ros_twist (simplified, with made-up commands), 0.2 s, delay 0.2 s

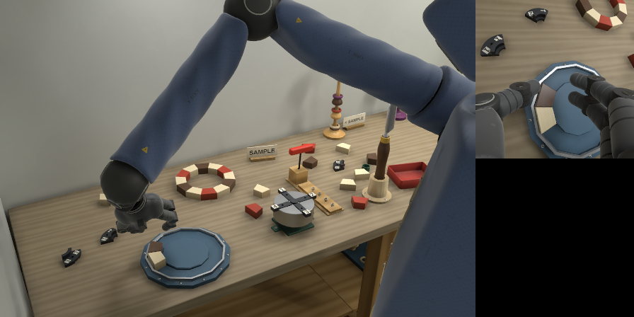R 753 115 928, 27 -55 -79, -71 -66 22, 41, tips 0 -33 176, 15 31 178, -15 32 178. Base. Camera 2 887 1717, 47 -73 -49, -85 -53 0

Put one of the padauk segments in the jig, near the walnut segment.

twist: {linear: {x: -0.003, y: 0.007, z: 0.002}, angular: {x: 0.00, y: 0.00, z: 0.00}}
gripper: {position: 0.042}
thumb: {thumb_x: 0.000, thumb_y: 0.000, thumb_z: 0.000}
index: {index_x: 0.000, index_y: 0.000, index_z: 0.000}
middle: {middle_x: 0.000, middle_y: 0.000, middle_z: 0.000}
cmd_vel: {linear: {x: -0.061, y: 0.157}, angular: {z: -0.41}}
